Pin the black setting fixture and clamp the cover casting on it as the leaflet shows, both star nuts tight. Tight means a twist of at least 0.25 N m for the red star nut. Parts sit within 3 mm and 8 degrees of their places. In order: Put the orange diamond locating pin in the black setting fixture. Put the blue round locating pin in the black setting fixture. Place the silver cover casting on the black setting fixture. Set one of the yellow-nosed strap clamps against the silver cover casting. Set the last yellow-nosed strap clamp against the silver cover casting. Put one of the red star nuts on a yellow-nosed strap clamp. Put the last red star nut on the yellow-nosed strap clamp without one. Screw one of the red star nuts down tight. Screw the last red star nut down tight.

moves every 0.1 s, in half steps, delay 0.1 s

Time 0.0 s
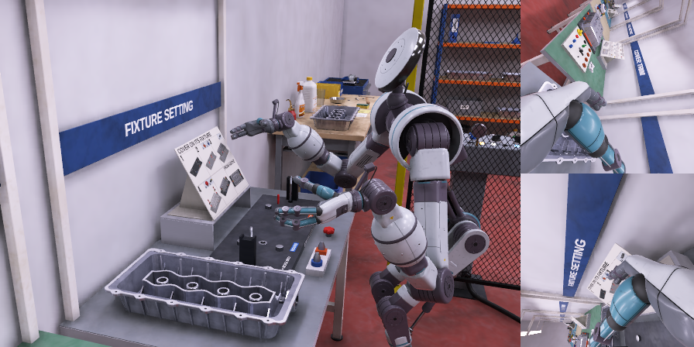C518 R491612756482488402407534513119t521486652i530630654m506630655e612684829 L525616564408485536539460583119t521513652i530370654m506370654e646706601

hold
R500494500e502492504 L500494500
R500478500e503472512 L500480500e485488511
R502460500500500502500e505452516 L502462500500500502500e479474518
R502446500e505440516 L502448500e475462516
R502438500e501434514 L502440500e473456508
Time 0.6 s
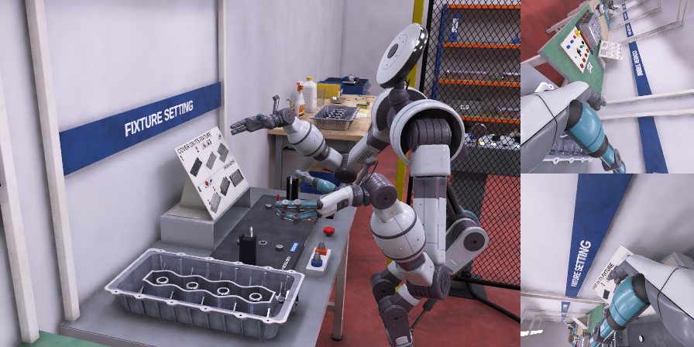C518 R491606756482487402406533513119t521486652i530630654m506630655e613678831 L525610564408484536539461583119t521513652i530370654m506370654e644703603

R502442500e501438510 L500444500500500500500e477454510
R500452500e506442506 L500452500e485456515
R500456500500500502500e510446503 L500456500500500500500e488458519
R500458500e510446503 L500458500e488458521
R500464502e512446503 L500464500e490458523
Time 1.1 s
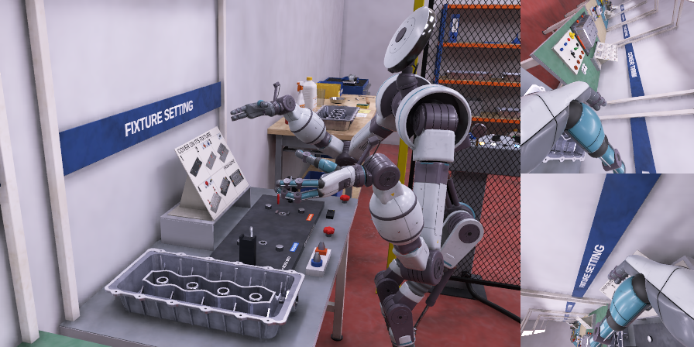C518 R491591756483487402406532512119t521486652i530630654m506630655e613662833 L525596564408484536540461583119t521513652i530370654m506370654e638691606

R498474500500500498500e516450499 L498472500e494460530
R498490500500500496500e520458496 L498488500500500498500e499466536
R498510500e516480499 L498504500500500496500e500484526
Re508496503
R498506500
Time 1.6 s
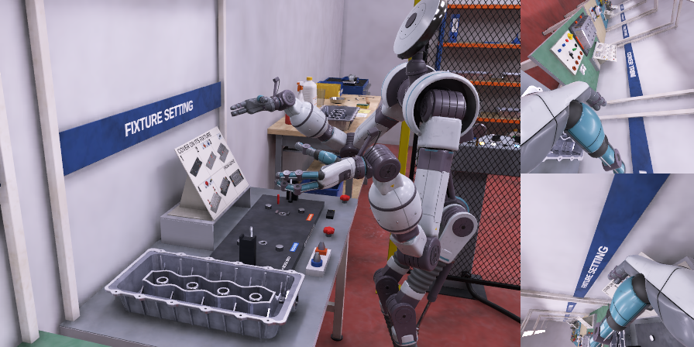C518 R491588756483487402407534512119t521486652i530630654m506630655e618651833 L525592564408485536539460583119t521514652i530370654m506370654e637682614

L500492500
hold
hold
B499502499
B498504498
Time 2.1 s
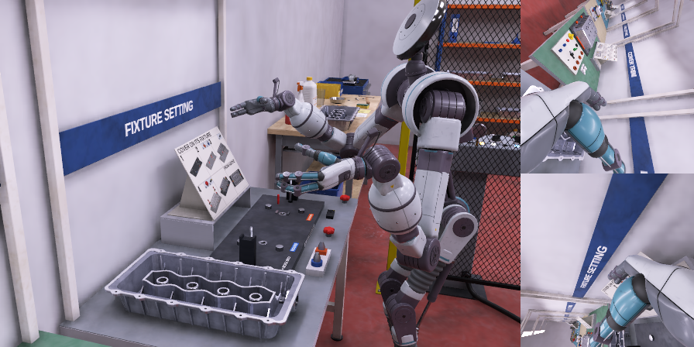C518 R491588756482487402407534513119t521486652i530630654m506630655e618651833 L525592564408485536539460583119t521514652i530370654m506370654e636683614

B496507496
B495510495
B494513494
B493516493
B491518491
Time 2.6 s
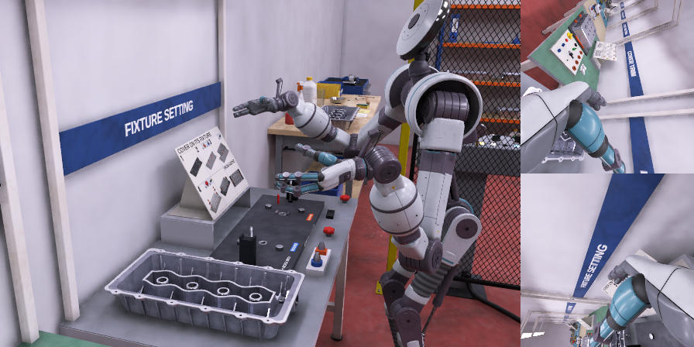C518 R494588755481487403407534514119t521486652i530630654m506630655e621651830 L525592562409485538541460582119t521514652i530370654m506370654e637683610

B490520490
B489522489
B488525488
B487527487
B486529486
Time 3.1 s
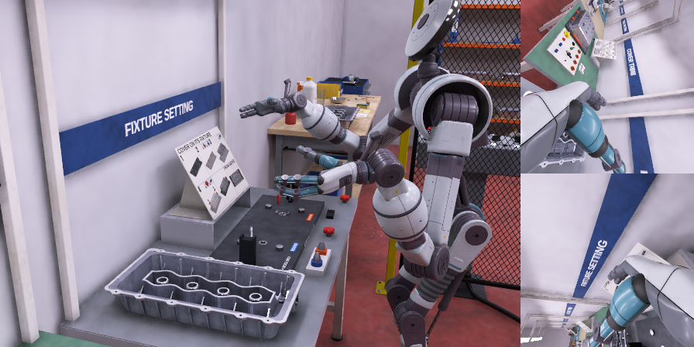C518 R502588749477487404408534518119t521486652i530630654m506630655e631651820 L524592556410485542544460581119t521514652i530370654m506370654e638683600

B485531484
B484533483
B484535483
B483536483
B483537482
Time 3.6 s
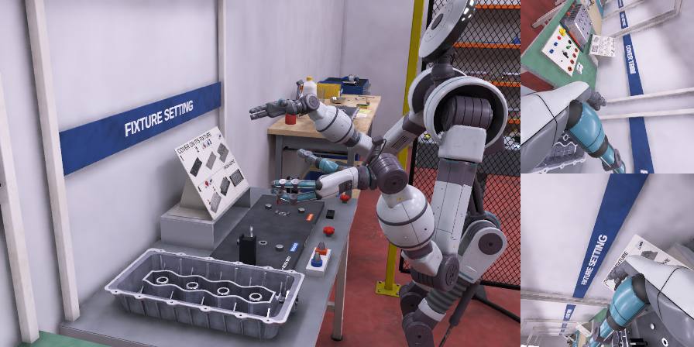C518 R513588741471487405409534523119t521486652i530630654m506630655e646651804 L523592546413485547549460578119t521514652i530370654m506370654e640683584

B482538481
B481539481
B481539481
B481540481
B481541480
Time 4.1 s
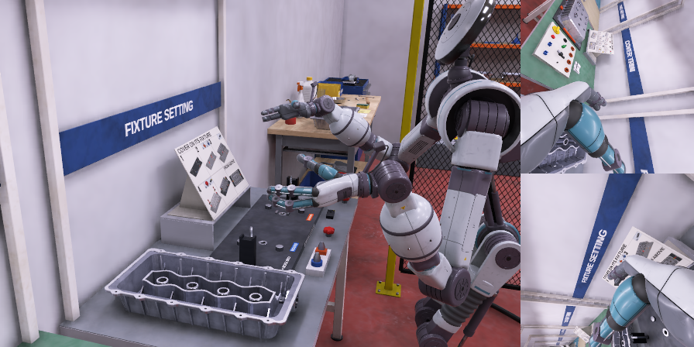C518 R525587730464487407411534530119t521486652i530630654m506630655e662651784 L521592535416485553554460574119t521514652i530370654m506370654e640683565

B481541480
B481541480
B481540480
B481540480
B481539481
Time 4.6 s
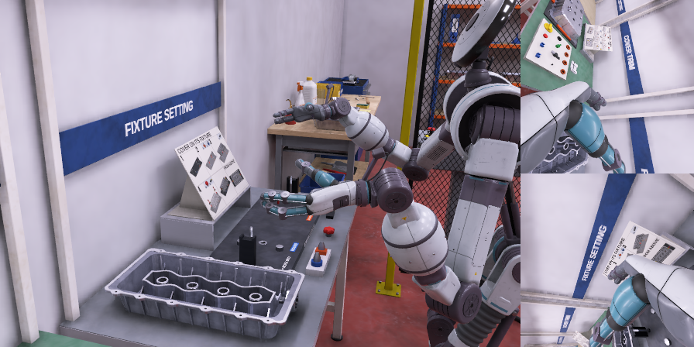C518 R536587718457488410413534537119t521486652i530630654m506630655e677651762 L518592524421485559559460570119t521514652i530370654m506370654e639683545

B482538481
B482537482
B483536482
B483535483
B484534484
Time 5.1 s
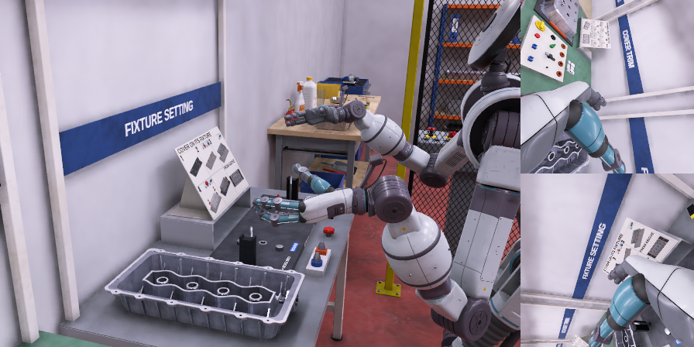C518 R546587707451488414416534543119t521486652i530630654m506630655e690651740 L515592514425485565564460565119t521514652i530370654m506370654e637683526

B485532485
B486530485
B487527486
B488525487
B489523489
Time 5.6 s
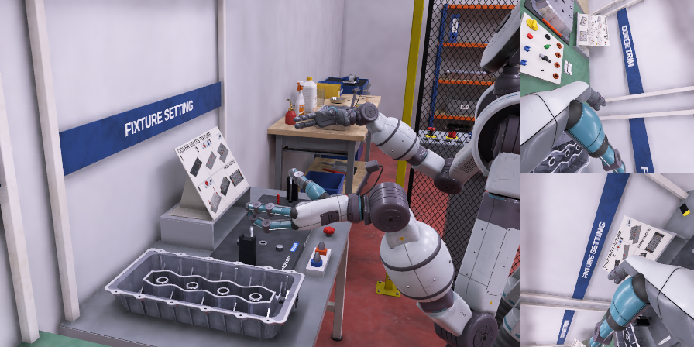C518 R554587697447488416418534547119t521486652i530630654m506630655e699651721 L512592506429485569568460562119t521514652i530370654m506370654e634683511

B489521490
B490519491
B492516492
B494514493
B495511495
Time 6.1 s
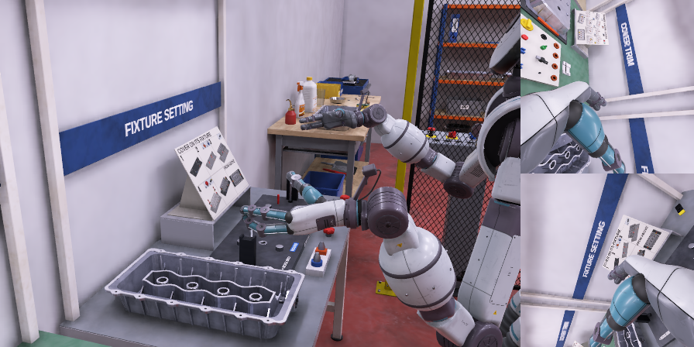C518 R558587690444488418420533550119t521486652i530630654m506630655e705651709 L510592501431485571570460559119t521514652i530370654m506370654e632683501

B496508496
B497505497
hold
hold
hold
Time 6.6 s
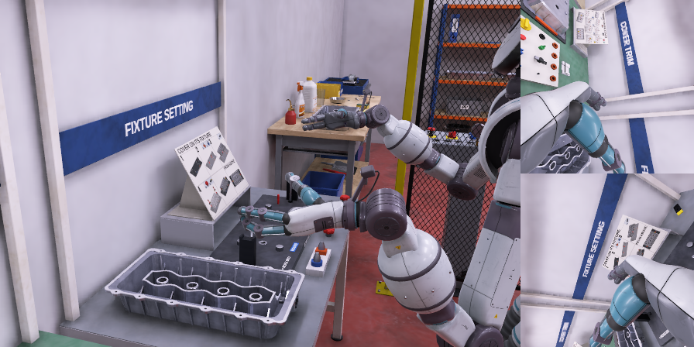C518 R560587688443488419421533551119t521486652i530630654m506630655e707651704 L509592499432485572571460559119t521514652i530370654m506370654e631683498

hold
hold
hold
hold
Li498500500m500512500
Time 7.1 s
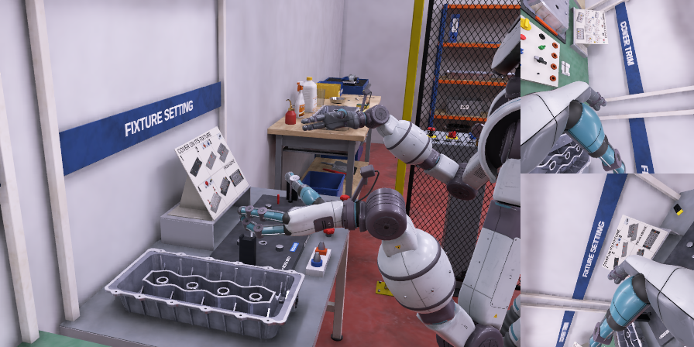C518 R560587688443488419421534551119t521486652i530630654m506630655e707651705 L509592500432485572571460559119t521514652i530370654m506370654e631683498

Li495500500m500542491
Li493500499m501567464
Li494500499m502560445
Lm501533454
Lm500510474
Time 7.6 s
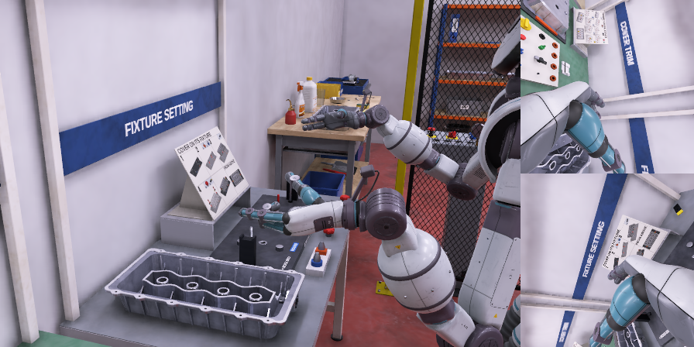C518 R560588688443488419421534551119t521486652i530630654m506630655e707651705 L509592500432485572570460559087t521514652i523371653m507441611e631683498

Lm501502489
hold
hold
Ri499500500m500492500
Ri496500500m500468494
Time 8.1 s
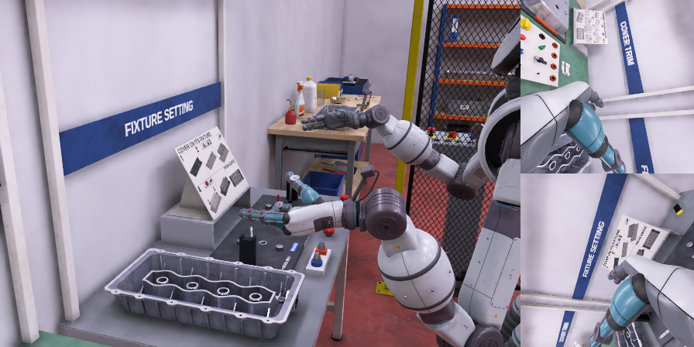C518 R560588688443488419421534551119t521486652i530630654m506630655e707651705 L509592500432485572570460559086t521514652i522371653m508446593e631683498

Ri493500499m501438471
Ri493500499m502436445
hold
hold
Rm501497491
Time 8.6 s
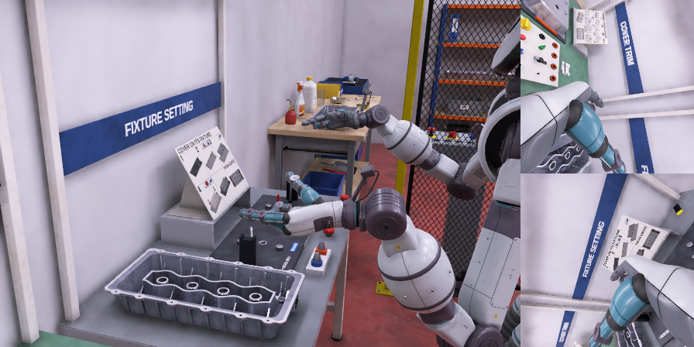C518 R560588688443488419421534551086t521486652i522629653m508556602e707651705 L509592500432485572571460559086t521514652i522371653m508446593e631683498

Rm501499493
Rt500501500i500493502 Lt500499500i499507502
R495512498501504497500t500504501i500489502 L504508509498504501500t500496501i499512502
R485528495504508494500t500507501i500486501 L508518521494508502500t500493502i500514502
R472550489509516490500t500510501i500488500 L513534540491514504500t500490501i500512500
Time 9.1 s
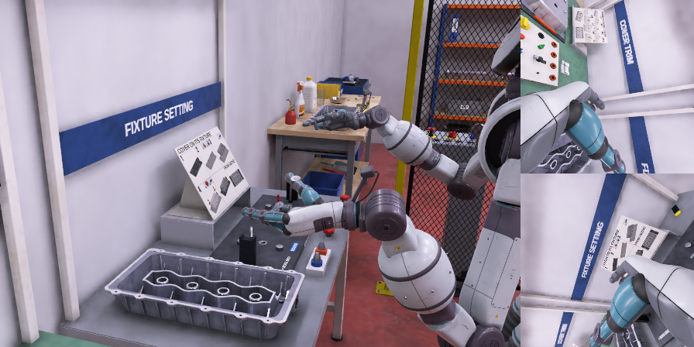C518 R559590688441489420422534553078t522489652i522621655m509555593e707651704 L509593501433486573572461558079t522512652i521380655m508446593e632683497

R462568484514522486500t500511501i500489500 L519546557485520506500t500489501i500511500
R460586479515528484500t500511500i500490500 L522560571483524506500t500489500i500510500
R462592474517530483500t500511500i500489500 L526564574481526507500t500491499i500511500
R471596464516532481500t500511500i500489500 L527564577481528507500t500490500i500510500
R482594458516532481500t500511500i500489500 L527562577481528507500t500490500i500504500
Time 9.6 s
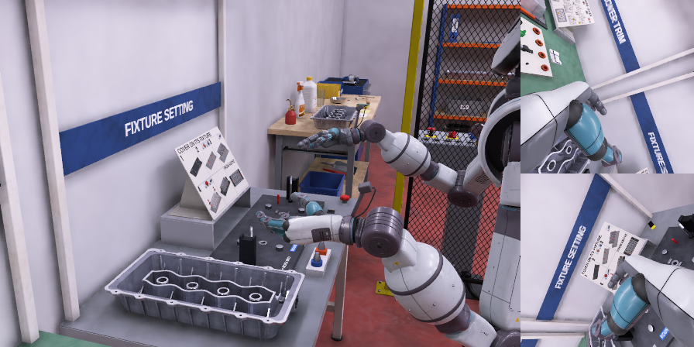C518 R549611684425508435441535572053t522505653i522603654m509555593e705657699 L516607519450495586584473547053t522495653i521397655m508446593e646685495

R495596453516532481500t500511500i500495500 L525564578481528505500t500489500i500504500
R504596449518532480500t500510500i500496500 L525564578479528506500t500501500i500501500
R515596443518532480500t500510500i500497500 L525564578479528508500t500499500i501507500m500500499
R522594438516530481500t500500499i500496500m500500499 L525564578481528507500t499500500i500501500m501500500
R527592436516530481500t500498500i499500500e508552397 L526564580481528507500t500496500m501500500e513494478
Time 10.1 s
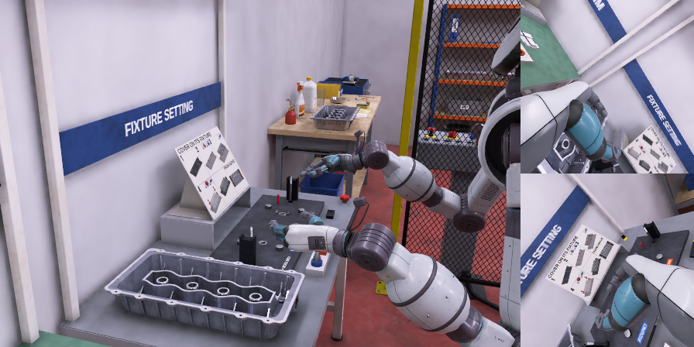C518 R549638672413530461470530591032t522521653i522593654m509555593e702673676 L523625541473509596595486528043t522488654i522404655m508446593e657684488

R534588436516532481500t499500500i500499500e511546398 L526564580481528505500t500495500m500500501e503494480
R542584435518532480500t500501500i500499500e514540396 L524564581479528506500t500495500m499500500e496492478
R547580431518532480500t500507499i501493499m500500499e517534397 L524564581479528506500t500497500i500503500
R552576429516532481500t500502500i500499500m500500501e518528401 L524562581479528508500t500499500i500499500
R557574429516532481500t500502500i500499500m500500501e517516438 L527564582481528507500t500499500i500499500
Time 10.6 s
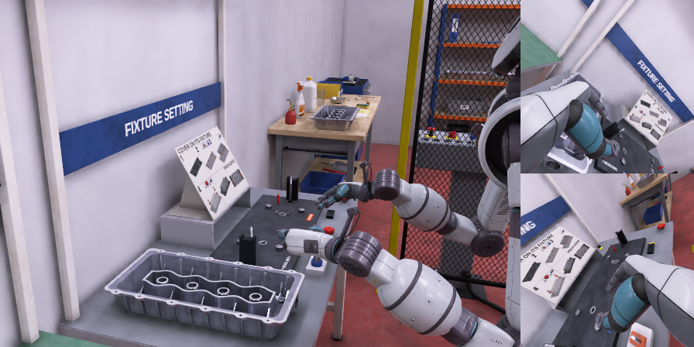C518 R560661656413549493501517598029t522522653i522589654m509555592e706685650 L531643563496526596600495506037t522482654i522404655m508446593e658683483

R558572431516530481500t500501501i500503501e512510459 L525562583481528505500
R556572434516530481500t500501500i500502500e502504478 L525562584479528506500
R539576449513524484500e494504485 L525564584479528506500
R512576470508516488500e493504481 L525562584479526508500
R493570488504508492500e493504481 L525564584479526508500
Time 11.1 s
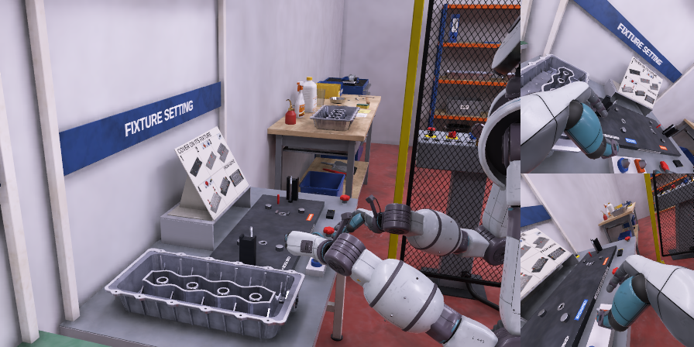C518 R573680641423560521527501596029t521523653i522592654m509554593e709687639 L539660585518543588598500481037t521482654i522403655m508446593e651681481

R485548499e495500491 L523562585479528508500
R491528504e497498499 L525562583481526505500
Re498500501 L525562578481524505500
L523564566485518506500
R500500500 L519564551491512504500
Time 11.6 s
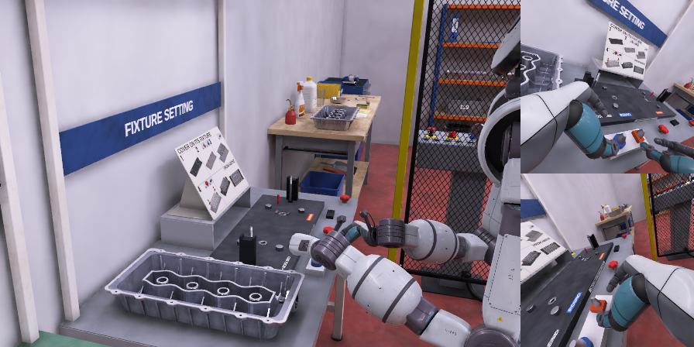C518 R571689641424561524529500596029t521523653i522592654m509554593e708688637 L547678606534559573591500458037t521482654i522403655m508446593e640682486

L515554533
L510542520
L506524511
L501508504
hold
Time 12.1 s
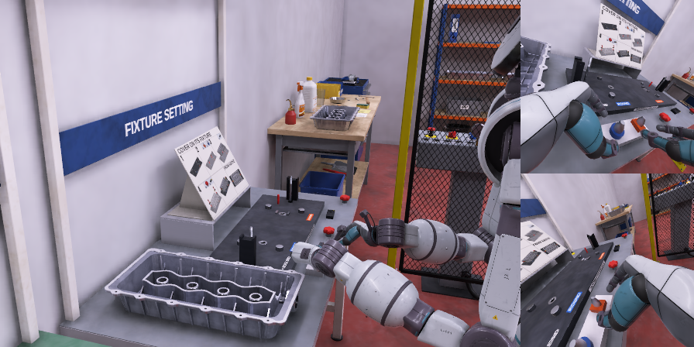C518 R571689641424561523529500596029t521523653i522592654m509554593e708688637 L550689613536561571589500455037t521482654i522403655m508446593e640683490

hold
R493510505t500501500 L501506508t500499500i500501500
R486518509t500504500i500497500 L505512519501500497500
R479524512500498500500t500503500i500498500m500500499 L508518527t500496500i500504500m500500499
R473524514t500501500i499500500m499500500 L507518529t500499500i500501500m501500500
R473524514t500501500i500498500e485496510 L509520529t500499500i500501500
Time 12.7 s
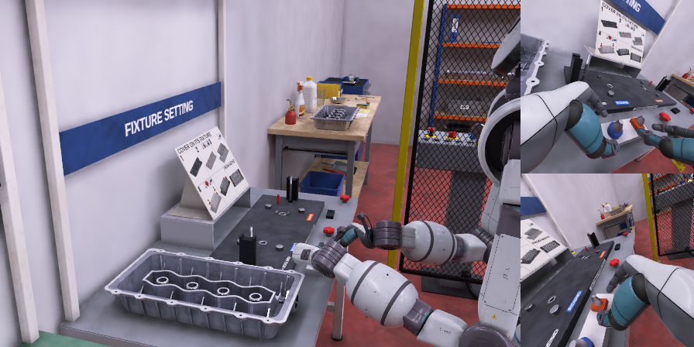C518 R569693642424561523529500596026t522526653i522590654m509554593e707688637 L551692616536560571589499455036t522481654i522404655m508446593e640684493

R474520512t500504500i500496500m500500499e485496510 L508518527500498500500t500493499i500507499m500500499
R478518510t499500500i500500501m501500500e486498507 L507516523t500499500i500501500m500500501
R482514509t500501500i500499500 L507514519t500497500i500503500m499500500
R489508504t500499500m500500501 L504508511t500502500i500498500m500500501
Ri500499500
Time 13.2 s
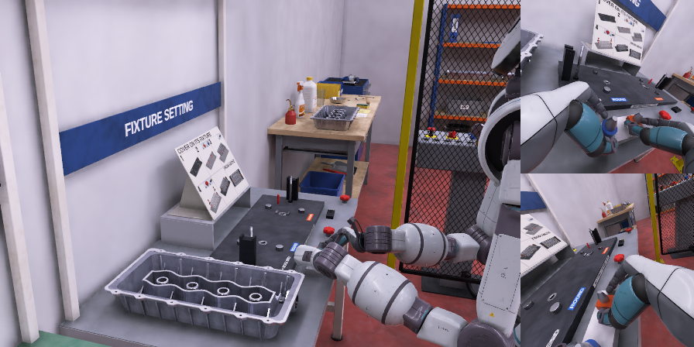C518 R562698646424561523528500596024t522528653i522589655m509554592e703687639 L553696623536560571590499456030t522477653i522407655m509446593e642685498

R500504500t498499500
hold
Rt498500500i500498500 Lt500498500i500501500
Rt498504500i500495500 L500502500t500495500i500504500
Ri500494500
Ri500494500 L498502501t500495500i500504500
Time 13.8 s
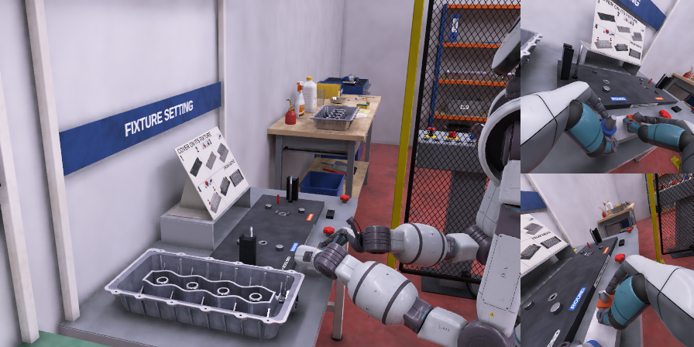C518 R562698646424561523528500596021t523529653i523586655m509554593e702687639 L553697623536560571590499456027t522475653i522409654m509446593e642685498

Rt498504500i500494500 Lt499496500i500504500
Rt498504500i501494500
Rt498504500i501494500 Lt500496500i500499500
Rt498505500i500498500 Lt499500500i500501500
Rt498503499i500495499 L500502500t500495499i501505499m500500498
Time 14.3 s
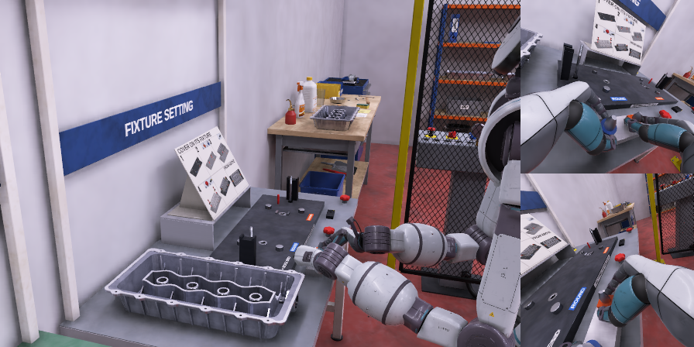C518 R562698646424561523528500596014t524532654i523580656m509554593e702687639 L553697623536560571590499456022t522470653i522411654m509446593e642685498

R500504500500500500500t498509498i501490497m500500497 Lt500490498i501511498m500501496
Rt499514496i502485495m500499496 Lt501487497i502514497
Ri502485495 Lm500500496
Rt499515496i502485496m500500496 Lm500500496
Rm500500496 Lm500500496
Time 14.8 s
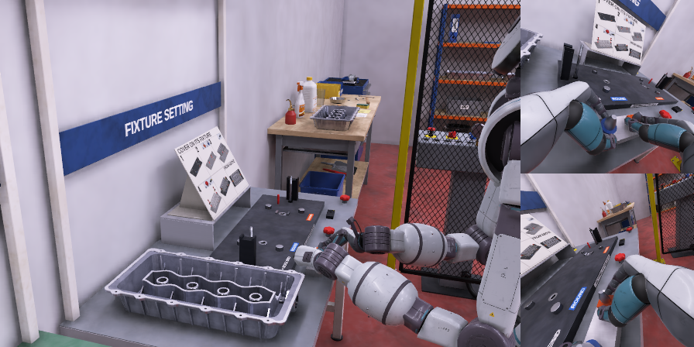C518 R562698646424561522528500596012t524533653i523578655m509554589e702687639 L553697623536560571590499456020t522469653i522411654m509446588e642685498

Rm500500496 Lm500500496
Rm500500496 Lm500500496
hold
R500500500m500500496 L500498500m500500496
R500486500 L500484500
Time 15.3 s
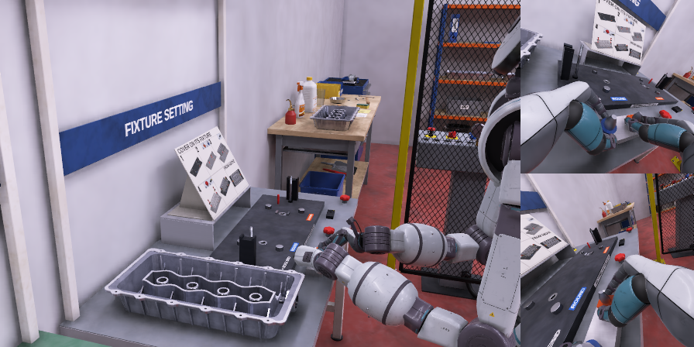C518 R562698646424561522528500596012t524533653i523578655m509554583e702687639 L553697623536560571590499456020t522469653i522411654m509447582e642685498

R500466500m500500497 L500464500
R500442504e488496507 L497438503m500498499
R497434514t502515497m500501498e482494515 L492428507t502488497i502512498m500498499
R486450548e479492529 L476426522500496500500e469500537
R473472581e478488543 L457430540500490500500
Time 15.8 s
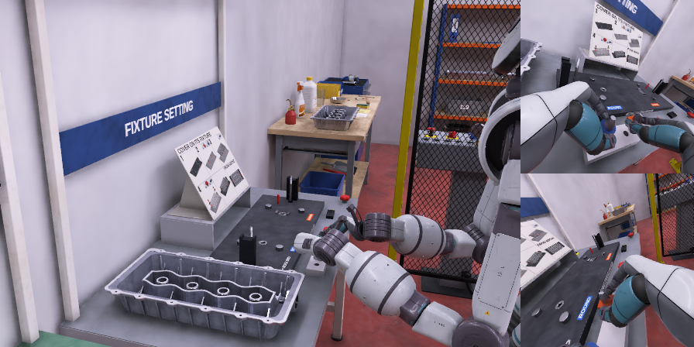C518 R561686648424561522528500596012t521534653i523578655m509555579e700686640 L551684624535561571590499456019t521468653i523414654m509445579e639685499

R466490603e479486553 L442434556498486501500
R464494610t503515496m500501499e481482556 L432444564498484501500e425486552
R465498607e482482554 L427462568500484500500e421480545
R465496605e479478553 L420476566501482502500e419474541
R465498605e479478551 L420498573501482502500e424472537
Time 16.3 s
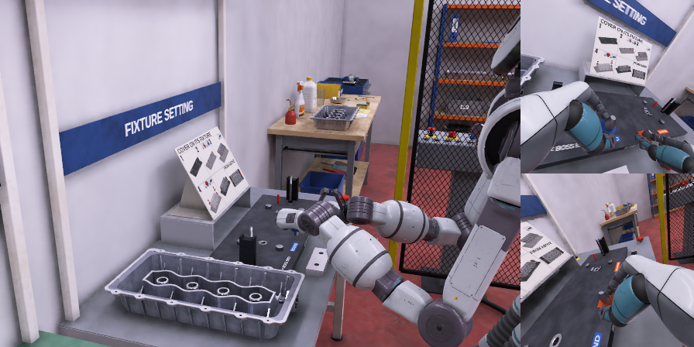C518 R551684676424561522528500596013t522534653i523579655m509556578e694682653 L534670640526561575595499469019t521468653i523414654m509444579e623683514

R466496609500500500500e479476551 L420512573499482503500e433472544
R465496607e476476550 L426532570498482501500e447476548
R466498609e475474548 L430546565501482502500e454476543
R465498607t503514496e474472544 L438558556501484502500e458476531
R465494607e472470545 L449562545501486502500e463478522
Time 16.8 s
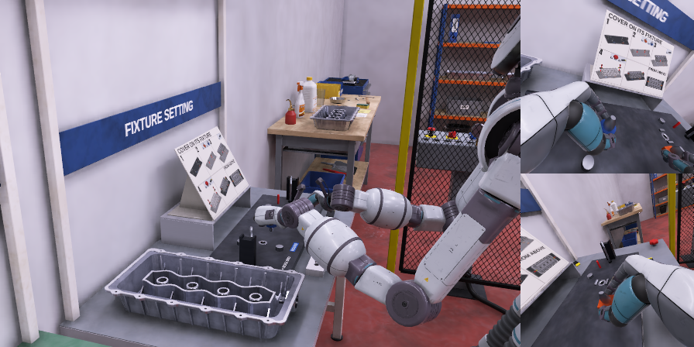C518 R541684705424561522529500596013t522534653i523579655m509556578e687676666 L513677659514561578599499483019t521468652i523413654m509444579e605675526

R465496607e469470544 L471558526e474484505
R467498604e466468541 L492546507e492496495
R469502599e467468536 L499524498e502502495
R473510587e470472528 L501508497501498502500e504502499
R484526553e481486511 L501500497
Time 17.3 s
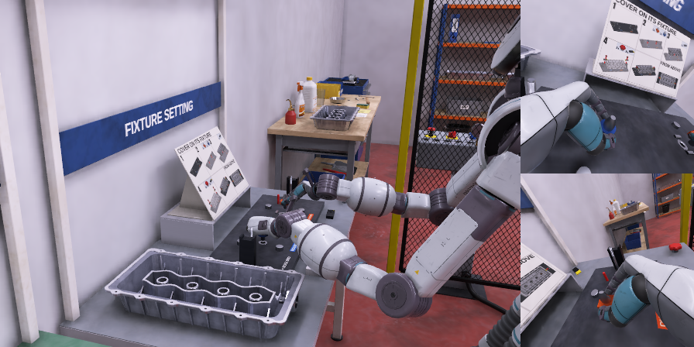C518 R532684733424561522529500596013t522534653i523578655m509556578e678668678 L507688664510561579599500488019t521468652i523413654m509444579e599671528

R494532519e493498498
R502524499t503514497e500504496 L501500497
hold
hold
hold
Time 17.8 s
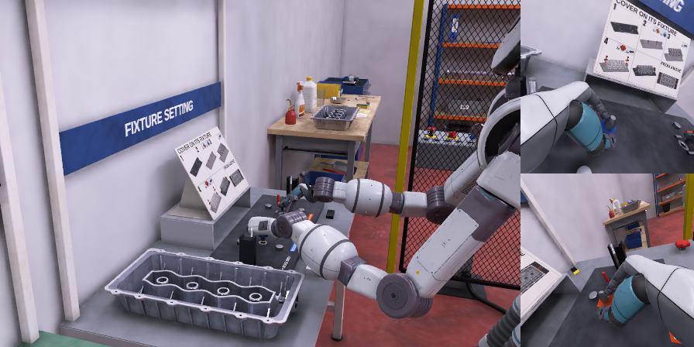C518 R530689737424561522528500596013t523534653i523578655m509556578e676666679 L507688664509561579599500488019t521468652i523413654m509444579e600672528

R501510497500506500500 L501508502
R501518497500510500500 L501514502
R501522497500508500500 L500516500499500498500
R502518499 L499514498
R502516499500502500500 L500514500
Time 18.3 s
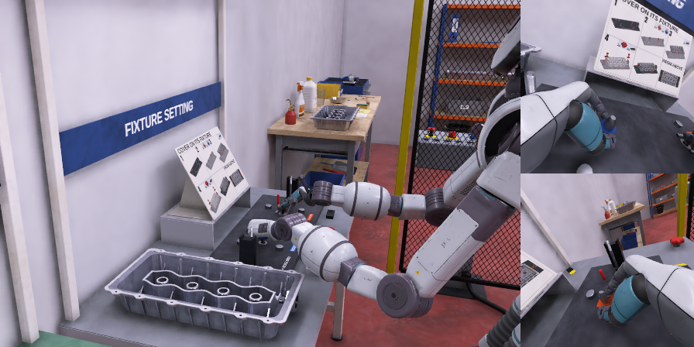C518 R530692737425561526533500594013t523534653i523578655m509556578e674667676 L507691665510561578599499488019t521468652i523413654m509444579e600672528

R502514499 L503512501
L502506499
R500502500
hold
hold
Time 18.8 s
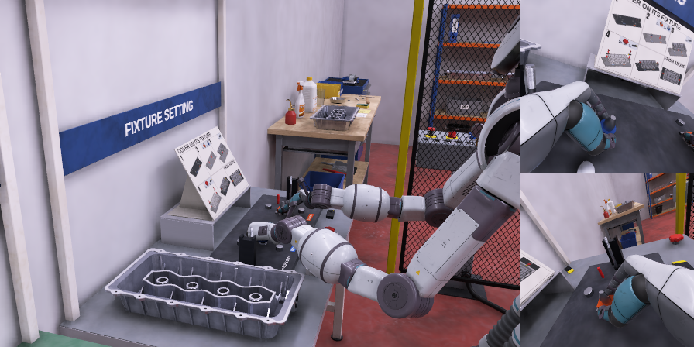C518 R530695737425561527534500594013t523534653i523578655m509556578e674668675 L507693665510561578599499488019t521468652i523413654m509444579e600672528

hold
hold
R501504497 L500504500
R502512499 L500512500
R500516500 L502516499
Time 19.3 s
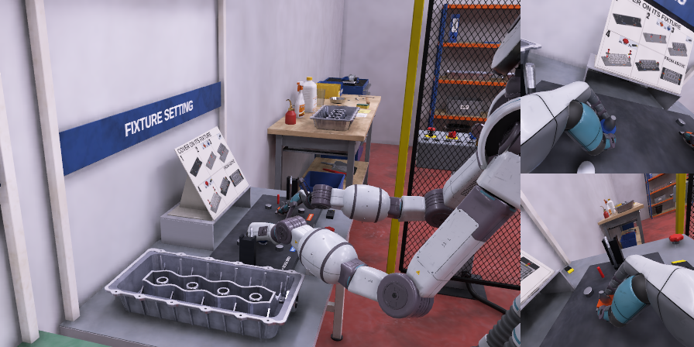C518 R530696737425561527534500594013t523534653i523578655m509556578e674668675 L507694665510561578599499488019t521468652i523413654m509444579e600672529

R500514500 L502514499
L500508500
R502504499
R502504499499500498500
hold
hold
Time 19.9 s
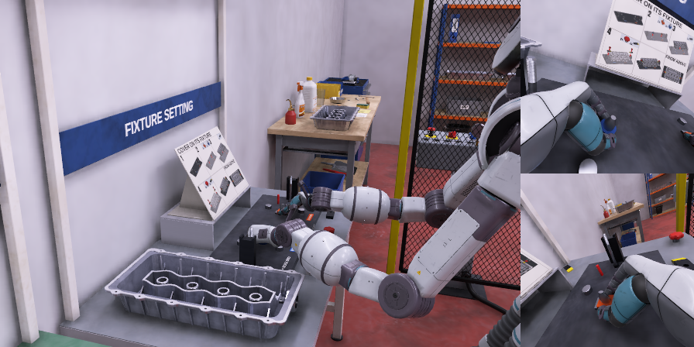C518 R530698737426561527534500594013t524534653i523578655m509556578e674668674 L507696664510561579599499488019t522468652i523414654m509444579e601672529

R500504500t502511498i502489497 Lt502491498i501509498
R500502500t500504499i500496499 L501504502t500497500i500503500
Rt500499500i500501500 Lt500501500i500499500
hold
Rt500499500i500501500 Lt500501500
Rt500499500 L501502502t499501500i500499500
Rt500497500i499503500 Lt499504500i499497500
R500498500t499493500i498509499m500499504 L501500502t499510500i499493500m500501504
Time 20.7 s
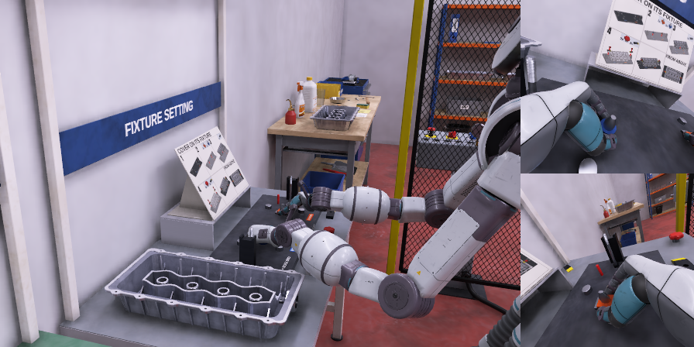C518 R530698737426561527534500594016t524531653i523580655m509556578e674668674 L507696664510561579599499488021t523469653i523411655m509444579e601672529

R500484500t498490500i497514499m500498508e502496510 L501486502t498514500i498489500m500501508
R501466502i498515499m500499510e504492516 L500468500t498514501i498489500m500502509
R501442502500498500500t498496500i499506500m500499509 L497444499t499506501i499496500m500500508
R501428497t499500500i500499500m500500507 L501428497t501500500i500501500m500500506
R508414493500496500500t499502500e510490520 L508416493t501497500m500499504
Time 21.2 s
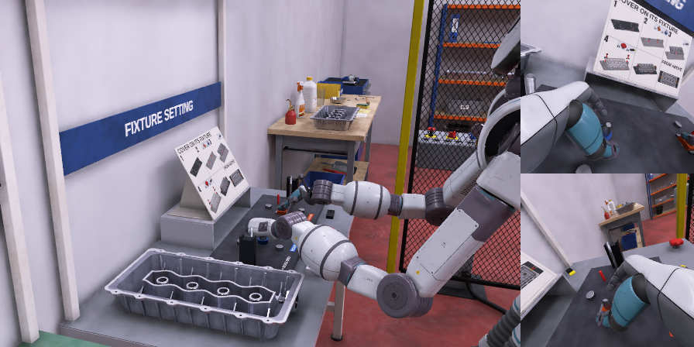C518 R531689737426562526533500594032t522522653i521595655m509554589e674667677 L507687665510561579599499488041t520484653i521400655m509446589e600672529

R517404489t500502500e514488527 L514408486i500502500
R523394487500496500500e514488527 L517400483m500500501e482490481
R524394485e511488524 L521398481m500500501e478488482
R522398485500496500500e507486523 L519400482e481486488
R518406487e501484521 L519410482e480486493
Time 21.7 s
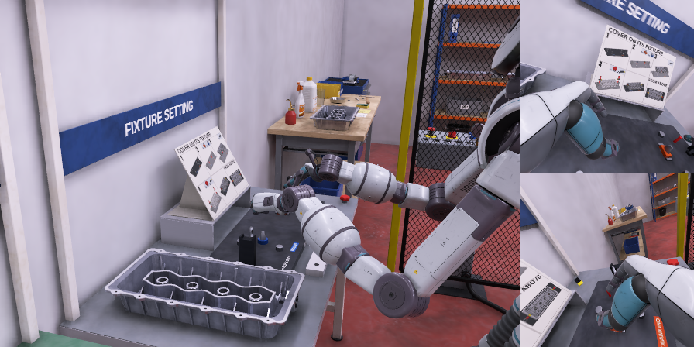C518 R536662734425561524530500595029t521524653i522593655m509554592e677664682 L512662660509561579599500489038t521482653i521402655m509446593e597670525

R515428490500498500500e500488517 L514432486
R511454494 L508456493
R506480498 L503480497
R500492500 L500492500
hold
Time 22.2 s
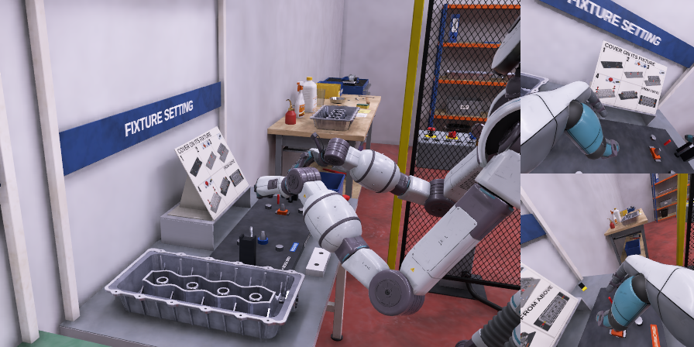C518 R539648732424561523529500596029t521524653i522593655m509554592e677662686 L515648658509561578599499489038t521482653i521402655m509446593e593668525

hold
hold
B502502505
B506506515
B510510526
B514514536
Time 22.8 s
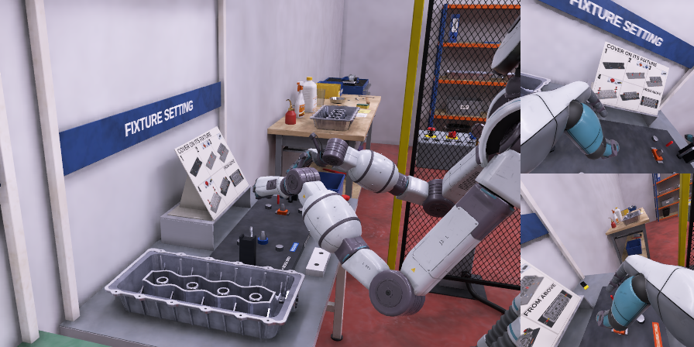C518 R535648729424561521527500596029t521524653i522593655m509554592e674662685 L512648654508562578600500490038t521482653i521403655m509446593e592668522

B517519546
B520523555
B523526562
B525528568
B527530573
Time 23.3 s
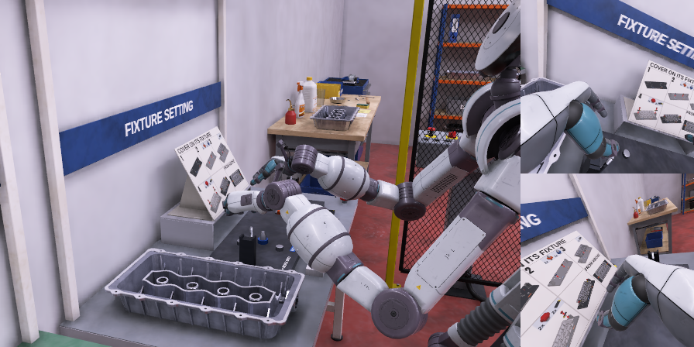C518 R495648692421561507510500600029t521524653i522593655m509554592e639662674 L486648614494561579600499508038t521482653i521403655m509446593e589667499

B528532577
B529533579
L502498498500500502500 B529534580
L502498498 B528533579
B528532577
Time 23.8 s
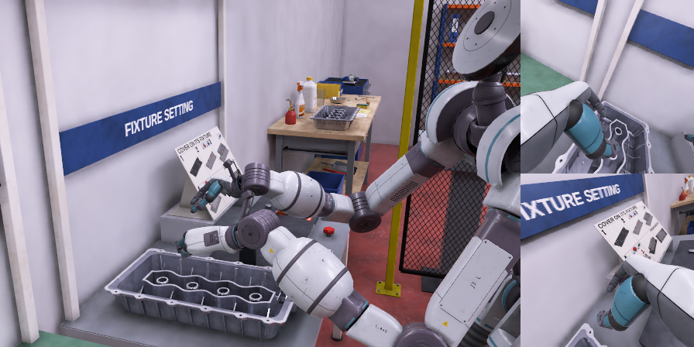C518 R446649619423561485481500598029t521524653i522593655m509554592e590662643 L459648542472561574593500536038t521482653i521403655m509446593e591668461

B527530574
B525528569
B522526562
B520523554
B517519545
